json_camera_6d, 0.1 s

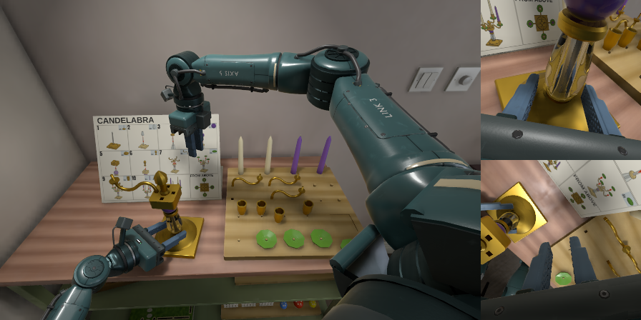R -121 -30 580, -1 80 60, 40 -55 73, 23. L -187 197 604, 58 -19 79, 79 37 -48, 54. Base. Head -35 37. Camera 567, 0 -80 -61
{"right": {"position": [-0.121, -0.030, 0.580], "rotation": [-0.915, -0.254, 0.314, 0.403, -0.549, 0.732], "gripper": 0.023}, "left": {"position": [-0.187, 0.197, 0.604], "rotation": [0.202, -0.908, -0.367, 0.793, 0.371, -0.483], "gripper": 0.054}, "base": [0.000, 0.000, 0.000], "head": [-0.619, 0.651]}

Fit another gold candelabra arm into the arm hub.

{"right": {"position": [-0.087, -0.027, 0.601], "rotation": [-0.728, -0.427, 0.537, 0.686, -0.426, 0.590], "gripper": 0.023}, "left": {"position": [-0.188, 0.202, 0.606], "rotation": [0.208, -0.912, -0.354, 0.792, 0.370, -0.486], "gripper": 0.054}, "base": [0.000, 0.000, 0.000], "head": [-0.619, 0.651]}
